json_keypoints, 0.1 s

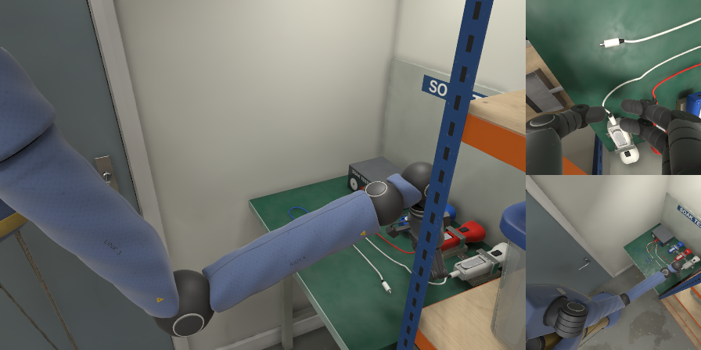R 710 -722 82, 24 -17 -95, 84 53 12, 20, tips 0 -22 159, 15 20 160, -15 20 160. Base. Camera -77 -792 748, 71 49 -50, 54 -84 -5
{"arm": {"points": [680.3, -702.3, 196.5, 692.9, -733.1, 79.5, 726.4, -711.8, 84.3], "thumb": [0.0, -22.1, 158.6], "index": [15.2, 20.2, 159.9], "middle": [-15.2, 20.5, 159.9]}, "base": [0.0, 0.0, 0.000]}

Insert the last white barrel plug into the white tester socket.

{"arm": {"points": [663.5, -676.3, 191.2, 682.6, -709.4, 75.7, 719.7, -697.4, 85.4], "thumb": [0.0, -22.3, 158.7], "index": [15.2, 20.3, 159.9], "middle": [-15.2, 20.6, 159.8]}}
